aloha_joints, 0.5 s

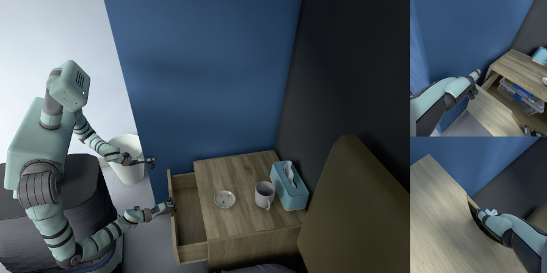R joints 23 17 -36 88 -75 -35 109, 538 -82 413, 63 12 -76, 75 15 65, 0, tips 50 79 70, 21 63 102, 4 56 107. L joints 21 30 -44 131 127 87 -70, 463 84 539, 52 -64 -57, -60 -75 28, 0, tips 55 -80 67, 20 -68 88, 4 -71 93. Torso joints 25. Base. Camera 573 -869 1546, 14 75 -65, 98 -21 -3
[0.360, 0.518, -0.760, 2.285, 2.219, 1.523, -1.215, 0.00, 0.055, -0.080, 0.067, 0.020, -0.068, 0.088, 0.004, -0.071, 0.093, 0.396, 0.305, -0.626, 1.536, -1.308, -0.609, 1.907, 0.00, 0.050, 0.079, 0.070, 0.021, 0.063, 0.102, 0.004, 0.056, 0.107, 0.025, 0.000, 0.000, 0.000]

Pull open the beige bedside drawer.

[0.360, 0.518, -0.760, 2.284, 2.218, 1.524, -1.215, 0.00, 0.054, -0.081, 0.067, 0.020, -0.068, 0.089, 0.004, -0.070, 0.093, 0.185, 0.408, -0.706, 1.854, -0.876, -0.647, 1.446, 0.00, 0.050, 0.079, 0.070, 0.020, 0.056, 0.101, 0.004, 0.047, 0.102, 0.025, 0.000, 0.000, 0.000]
